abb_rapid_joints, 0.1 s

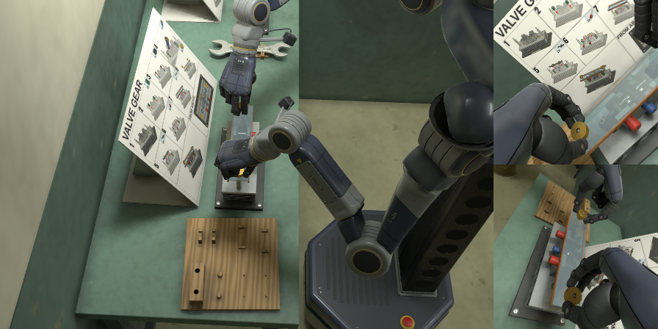R joints 47 77 -94 92 98 -55 -37, 474 -93 139, 0 0 -100, 24 97 0, 18, tips 16 30 123, 23 62 124, 6 63 124, -10 40 64, -21 40 58. L joints 31 30 -55 111 15 -91 21, 477 103 139, 0 -1 -100, -98 21 0, 18, tips 13 -29 124, 23 -63 125, 6 -62 124, -10 -41 62, -21 -40 56. Torso joints 665. Base. Camera 417 814 1217, 3 -56 -83, -100 -5 0
T_ROB_R: MoveAbsJ [46.5,77.2,-93.9,92.0,98.2,-55.5,-36.9], vmax, fine, tool0;
T_ROB_R: g_MoveTo 18.0;
T_ROB_R: Set_thumb [16.1,29.7,123.3];
T_ROB_R: Set_index [23.4,61.8,123.8];
T_ROB_R: Set_middle [5.8,63.5,124.3];
T_ROB_R: Set_ring [-9.8,40.5,63.6];
T_ROB_R: Set_little [-20.9,39.7,58.0];
T_ROB_L: MoveAbsJ [31.5,29.5,-55.2,111.2,14.8,-91.0,21.3], vmax, fine, tool0;
T_ROB_L: g_MoveTo 18.3;
T_ROB_L: Set_thumb [12.9,-29.0,123.9];
T_ROB_L: Set_index [23.3,-62.6,124.8];
T_ROB_L: Set_middle [6.2,-62.0,123.6];
T_ROB_L: Set_ring [-10.0,-40.9,61.7];
T_ROB_L: Set_little [-21.0,-40.1,56.1];
Set_torso [665.4];
Set_base [0.0,0.0,0.0];

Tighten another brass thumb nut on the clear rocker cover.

T_ROB_R: MoveAbsJ [49.2,77.1,-96.0,100.2,80.3,-49.6,-6.8], vmax, fine, tool0;
T_ROB_R: g_MoveTo 2.3;
T_ROB_R: Set_thumb [19.1,63.2,108.3];
T_ROB_R: Set_index [21.4,47.9,118.6];
T_ROB_R: Set_middle [5.0,46.1,116.5];
T_ROB_R: Set_ring [-9.8,40.5,60.7];
T_ROB_R: Set_little [-20.7,39.4,55.9];
T_ROB_L: MoveAbsJ [36.0,32.1,-54.4,108.1,30.7,-87.0,1.7], vmax, fine, tool0;
T_ROB_L: g_MoveTo 3.0;
T_ROB_L: Set_thumb [17.5,-49.1,117.8];
T_ROB_L: Set_index [22.3,-55.2,122.2];
T_ROB_L: Set_middle [6.1,-56.4,122.0];
T_ROB_L: Set_ring [-10.0,-40.8,59.1];
T_ROB_L: Set_little [-21.0,-40.0,54.7];
Set_base [0.2,-0.1,0.0];
